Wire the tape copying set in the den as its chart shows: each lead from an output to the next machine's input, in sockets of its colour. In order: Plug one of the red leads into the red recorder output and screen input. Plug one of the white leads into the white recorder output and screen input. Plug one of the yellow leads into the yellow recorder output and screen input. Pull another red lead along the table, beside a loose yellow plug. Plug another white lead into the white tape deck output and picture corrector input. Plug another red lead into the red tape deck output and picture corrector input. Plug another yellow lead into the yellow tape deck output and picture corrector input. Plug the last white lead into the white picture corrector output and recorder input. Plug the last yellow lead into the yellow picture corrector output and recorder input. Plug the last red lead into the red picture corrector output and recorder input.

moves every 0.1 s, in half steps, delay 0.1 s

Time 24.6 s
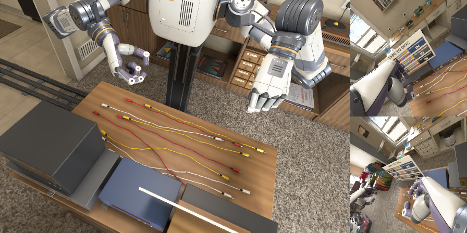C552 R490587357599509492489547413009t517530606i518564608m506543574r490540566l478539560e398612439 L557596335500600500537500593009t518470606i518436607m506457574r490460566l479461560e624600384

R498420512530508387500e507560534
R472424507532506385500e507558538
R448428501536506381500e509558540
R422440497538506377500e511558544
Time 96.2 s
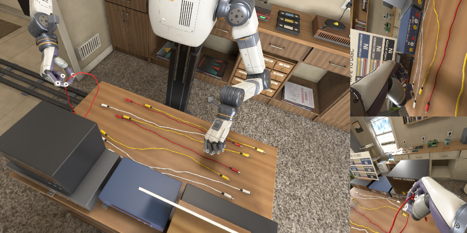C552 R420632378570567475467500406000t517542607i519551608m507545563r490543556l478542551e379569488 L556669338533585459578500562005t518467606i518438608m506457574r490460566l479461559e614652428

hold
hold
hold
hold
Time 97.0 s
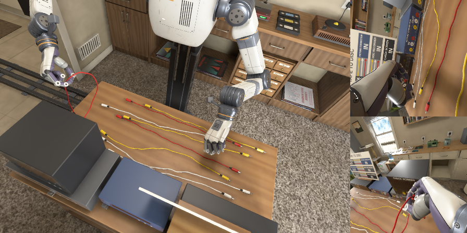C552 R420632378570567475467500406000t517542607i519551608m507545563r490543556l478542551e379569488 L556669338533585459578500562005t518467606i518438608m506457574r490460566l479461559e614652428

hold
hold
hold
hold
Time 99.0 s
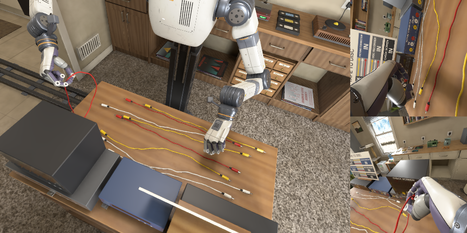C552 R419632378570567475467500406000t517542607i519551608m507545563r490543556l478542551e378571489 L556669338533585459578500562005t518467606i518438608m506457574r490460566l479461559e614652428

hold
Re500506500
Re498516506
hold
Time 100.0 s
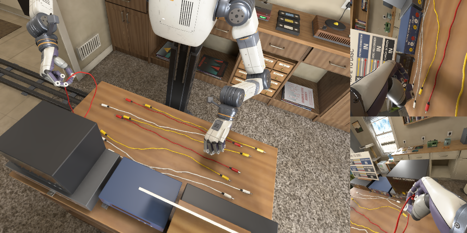C552 R419632378570567475467500406000t517542607i519551608m507545563r490543556l478542551e378573489 L556669338533585459578500562005t518467606i518438608m506457574r490460566l479461559e614652428

R488496506500502500500
R476492514
R462488525500504500500
R453486531500506500500
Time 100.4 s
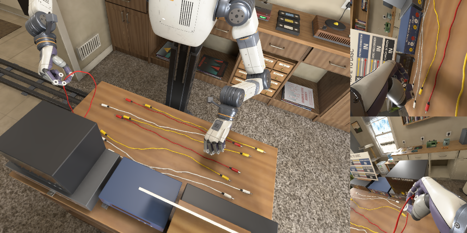C552 R416631380570567474466500406000t517542607i519551608m507545563r490543556l478542551e378574494 L556670338533585459578500562005t518467606i518438608m506457574r490460566l479461559e614652428

R449486535500508500500
R451488537500508500500e509514552
R455490537500508500500e511512552
R459494537500506500500e511518548
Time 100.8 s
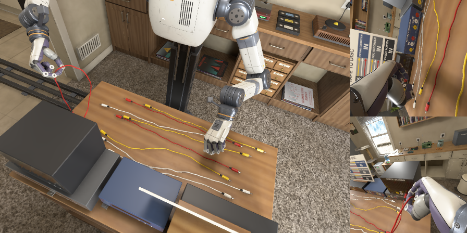C552 R407628387569567471461500408000t517542607i519551608m507545563r490543556l478542551e380577504 L556669338533585459578500562005t518467606i518438608m506457574r490460566l479461559e614652428

R465496535500506500500e513528546
R467500535502506500500
R473502533502506500500
R479506528500506500500e515556540 Le500500498
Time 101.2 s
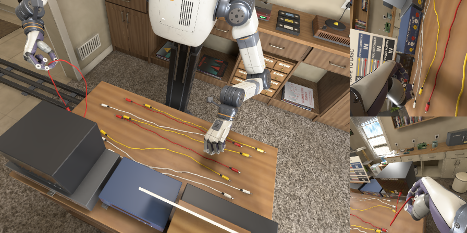C552 R400628393567567468457500410000t517542607i519551608m507545563r490543556l478542551e382583513 L556669338533585459578500562005t518467606i518438608m506457574r490460566l479461559e614652428

R486510524e519576536
R496512518500504500500e520592526
R506518510500502500500e522598514
R518518498500500500500e522594498
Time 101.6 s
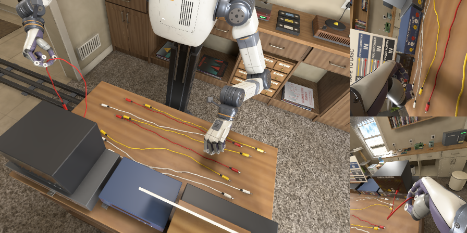C552 R397630398566567466454500411000t517542607i519551608m507545563r490543556l478542551e386599518 L556669339533585459578500562005t518467606i518438608m506457574r490460566l479461559e614652428

R530516485500496500500e520590482
R540512475500492500500e515580468
R543508471500490500500e511568460
R545502467500490500500e509558454
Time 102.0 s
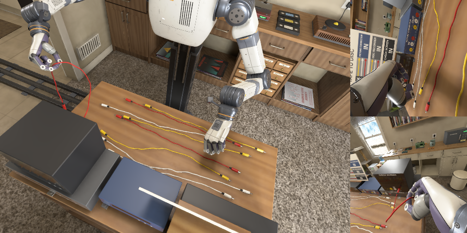C552 R402633396567567467456500410000t517542607i519551608m507545563r490543556l478542551e388612515 L556669338533585459578500562005t518467606i518438608m506457574r490460566l479461559e614652428

R543498465500492500500e507548452
R543496465500492500500e507542452
R541494469500492500500e507534454
R535494473500492500500e505526460
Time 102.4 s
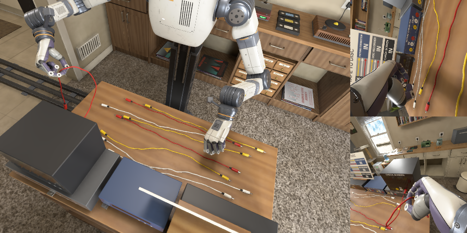C552 R412633389569567472462500407000t517542607i519551608m507545563r490543556l478542551e390623504 L556669338533585459578500562005t518467606i518438608m506457574r490460566l479461559e614652428

R530494477500492500500e505522466
R522494484e503516472
R514494490
R508496496500498500500
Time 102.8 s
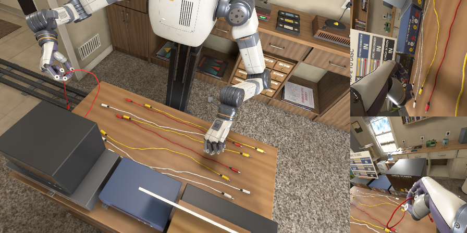C552 R417632385570567475466500406000t517542607i519551608m507545563r490543556l478542551e391626499 L556669338533585459578500562005t518467606i518438608m506457574r490460566l479461559e614652428

hold
hold
hold
hold
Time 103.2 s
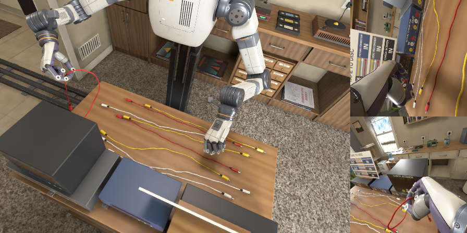C552 R418631384570567476467500406000t517542607i519551608m507545563r490543556l478542551e391627498 L556669338533585459578500562005t518467606i518438608m506457574r490460566l479461559e614652428

hold
hold
hold
hold
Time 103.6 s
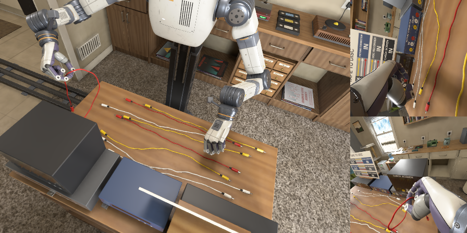C552 R418631384570567476467500406000t517542607i519551608m507545563r490543556l478542551e391627498 L556669338533585459578500562005t518467606i518438608m506457574r490460566l479461559e614652428

hold
hold
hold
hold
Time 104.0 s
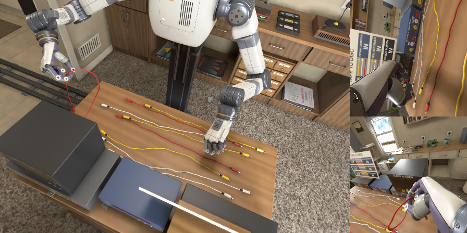C552 R418631384570567476467500406000t517542607i519551608m507545563r490543556l478542551e391627498 L556669338533585459578500562005t518467606i518438608m506457574r490460566l479461559e614652428

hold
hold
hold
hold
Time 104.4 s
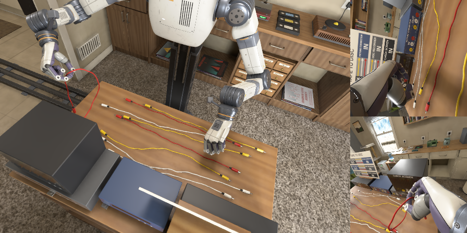C552 R418631384570567476467500406000t517542607i519551608m507545563r490543556l478542551e391627498 L556669338533585459578500562005t518467606i518438608m506457574r490460566l479461559e614652428

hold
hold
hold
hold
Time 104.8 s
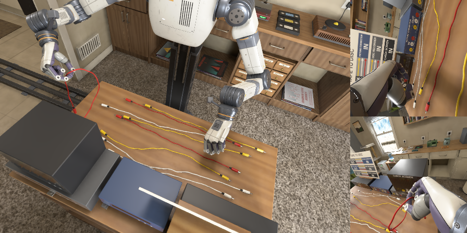C552 R418631384570567476467500406000t517542607i519551608m507545563r490543556l478542551e391627498 L556669338533585459578500562005t518467606i518438608m506457574r490460566l479461559e614652428

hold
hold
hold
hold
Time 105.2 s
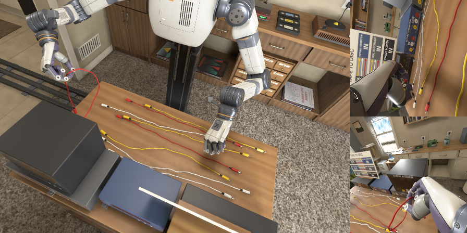C552 R418631384570567476467500406000t517542607i519551608m507545563r490543556l478542551e391627498 L556669338533585459578500562005t518467606i518438608m506457574r490460566l479461559e614652428

R500514492
R502526486
R502536480
R502534480
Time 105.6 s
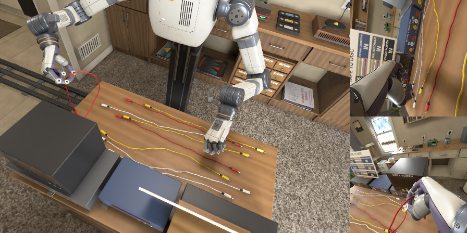C552 R418635382570567476467500406000t517542607i519551608m507545563r490543556l478542551e392629496 L556669338533585459578500562005t518467606i518438608m506457574r490460566l479461559e614652428

R502536480
R502534482498502500500
R502536484498500502500
R500536488498498504500
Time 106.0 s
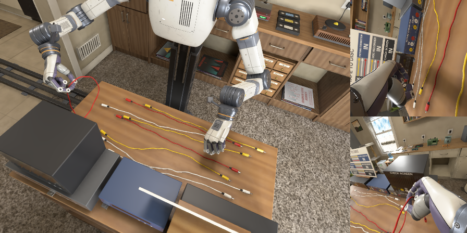C552 R418642379570567475467500406000t517542607i519551608m507545563r490543556l478542551e395633494 L556669338533585459578500562005t518467606i518438608m506457574r490460566l479461559e614652428

R498532498494492508500
R494528510490484514500
R494524522488478520500
R493524530484474524500
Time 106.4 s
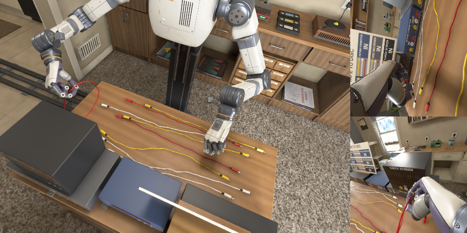C552 R418647379567570477474493404000t517542607i519551608m507545563r490543556l478542551e396634494 L556669338533585459578500562005t518467606i518438608m506457574r490460566l479461559e614652428

R493524534484472526500
R491524534484472526500
R493524534484472526500
R495524534484470526500
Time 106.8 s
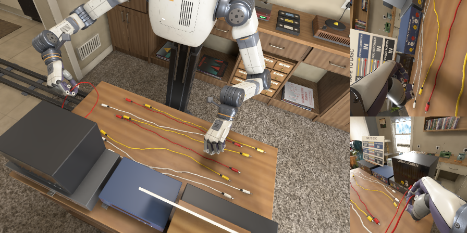C552 R416653387557580481497479402000t517542607i519551608m507545563r490543556l478542551e396633500 L556669338533585459578500562005t518467606i518438608m506457574r490460566l479461559e614652428

R495524534482470526500
R495524532482472526500
R495526532484472526500
R497526532484470526500
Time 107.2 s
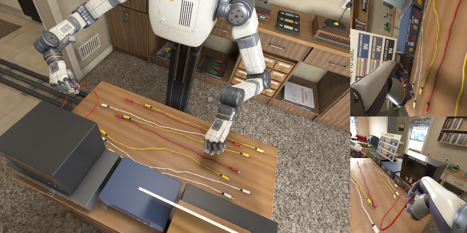C552 R414657392547586481517470406000t517542607i519551608m507545563r490543556l478542551e397634503 L556669338533585459578500562005t518467606i518438608m506457574r490460566l479461559e614652428

R497528532484470524500
R499530530484472524500
R499528530484472526500
R499528530484472526500
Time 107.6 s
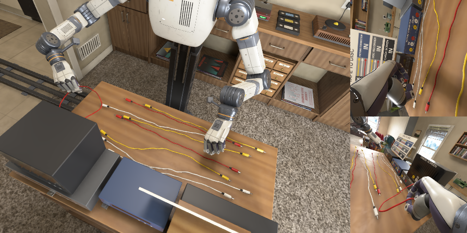C552 R413663399534592480543466416000t517542607i519551608m507545563r490543556l478542551e399634507 L556669338533585459578500562005t518467606i518438608m506457574r490460566l479461559e614652428

R499528532484470526500
R499530530484470526500
R499530530484470526500
R499532530482472526500
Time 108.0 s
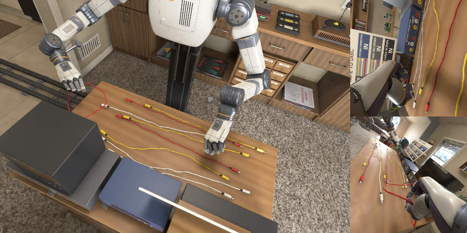C552 R412669405522594475564467431000t517542607i519551608m507545563r490543556l478542551e400634511 L556669338533585459578500562005t518467606i518438608m506457574r490460566l479461559e614652428

R499532530482472526500
R501532530484472526500
R501534528484472526500
R500536526484472526500
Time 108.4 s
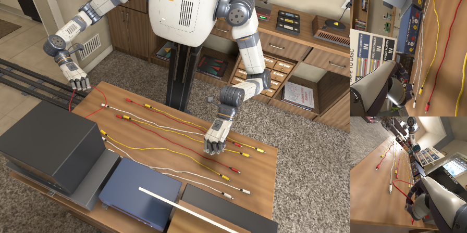C552 R412675410510594467581473448000t517542607i519551608m507545563r490543556l478542551e402635515 L556669338533585459578500562005t518467606i518438608m506457574r490460566l479461559e614652428

R500538524484470526500
R500538524484470526500
R500540526484472526500
R500540526484472526500
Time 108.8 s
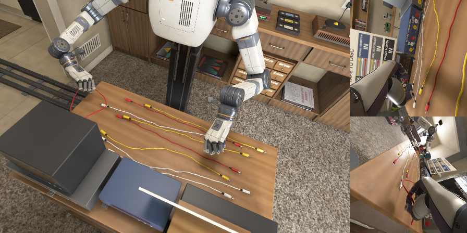C552 R412682414502591459592482465000t517542607i519551608m507545563r490543556l478542551e403635517 L556669338533585459578500562005t518467606i518438608m506457574r490460566l479461559e614652428

R502538524484472524500
R502536522486474524500
R500530518488480518500
R500522514492486514500
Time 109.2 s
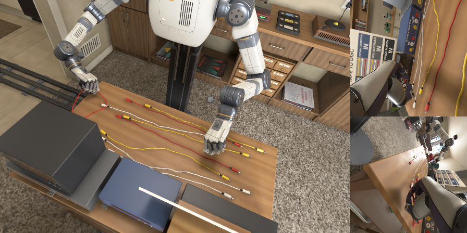C552 R412689418496587450599495484000t517542607i519551608m507545563r490543556l478542551e406635520 L556669338533585459578500562005t518467606i518438608m506457574r490460566l479461559e614652428

R500512508496492508500
hold
hold
R500502500
R500504500t502508495i502494493m500500502r500499502l500499501
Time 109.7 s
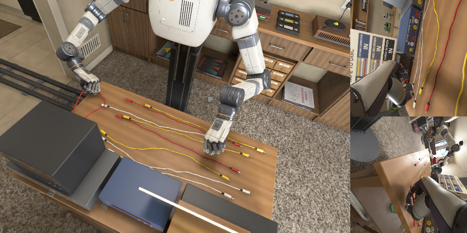C552 R412691420494585448599500489000t517542607i519551608m507545563r490543556l478542551e406635522 L556669338533585459578500562005t518467606i518438608m506457574r490460566l479461559e614652428

R500504500t500491499i499511499m500499505r500498507l501499503
R500504498t498479500i497523499m500497508r500498506l501497506
Rt498478501m499499508l501498507
R500502500t499483500i498516500m499500506r500500502
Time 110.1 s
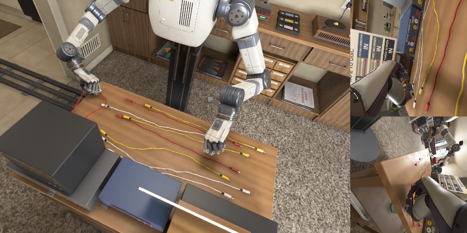C552 R412692419494585448599500489010t516530607i517566607m507543569r490541562l479539555e407636522 L556669338533585459578500562005t518467606i518438608m506457574r490460566l479461559e614652428

Rm499501504r500500502
Rm500500502r500500502
R500498500r500500502l500500501
Rr500500502
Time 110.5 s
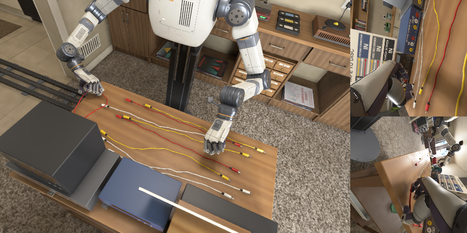C552 R412692419494585448599500489026t516518606i516576607m506543574r490541564l479539559e407636522 L556669338533585459578500562005t518467606i518438608m506457574r490460566l479461559e614652428

R500496500
R500494500
R500492500
R500490500
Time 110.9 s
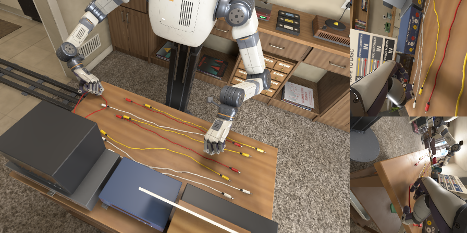C552 R412691419494585448599500489027t516518606i516576607m506543574r490541565l479539560e407635522 L556669338533585459578500562005t518467606i518438608m506457574r490460566l479461559e614652428

R500486500
R500484500
R500488500
hold
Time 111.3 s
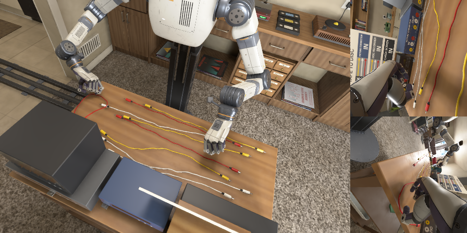C552 R412689419494585448599500489027t516518606i516576607m506543574r490541566l479539560e406634522 L556669338533585459578500562005t518467606i518438608m506457574r490460566l479461559e614652428

hold
hold
R494492476500498500500t502511500i501489501
R487482450498494500500t500502500i500498500
